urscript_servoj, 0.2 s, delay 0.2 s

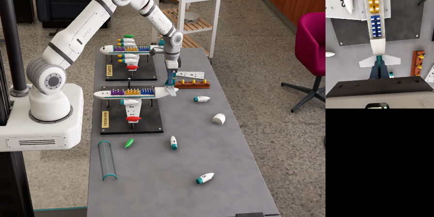R joints -31 44 93 0 43 32, 564 301 154, 0 0 -100, 2 100 0, 5. Torso joints 592. Base. Camera 288 -1293 1073, 13 82 -55, 99 -12 5
servoj([-0.5378, 0.7727, 1.6186, 0.0012, 0.7467, 0.5533])
rq_move(243)
set_torso([0.592])
set_base([0.000, 0.000, 0.0000])

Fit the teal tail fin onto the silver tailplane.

servoj([-0.5371, 0.7799, 1.6187, 0.0015, 0.7396, 0.5450])
rq_move(255)
